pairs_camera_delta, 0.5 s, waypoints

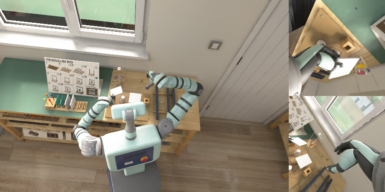R 37 -99 1318, -12 39 91, -26 -90 36, 50, tips 13 8 105, 20 70 105, 5 71 106. L -241 -5 1589, 16 -68 72, -22 -73 -65, 2, tips 13 -31 104, 20 -45 105, 6 -44 106. Base. Camera 1486, 7 -53 -84

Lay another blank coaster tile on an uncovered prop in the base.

R: position x=-1 y=+0 z=-1 rotation rx=+0.0 ry=+0.0 rz=+0.0 grip=-1 thumb thumb_x=+0 thumb_y=-1 thumb_z=+0 index index_x=+0 index_y=+0 index_z=+0 middle middle_x=+0 middle_y=+0 middle_z=+0 | L: position x=+36 y=+19 z=+31 rotation rx=+13.3 ry=-1.8 rz=+17.0 grip=-2 thumb thumb_x=+1 thumb_y=-12 thumb_z=-4 index index_x=-1 index_y=+4 index_z=-2 middle middle_x=-1 middle_y=+6 middle_z=-3 | base forward=+0 left=+0 turn_left=+0.0
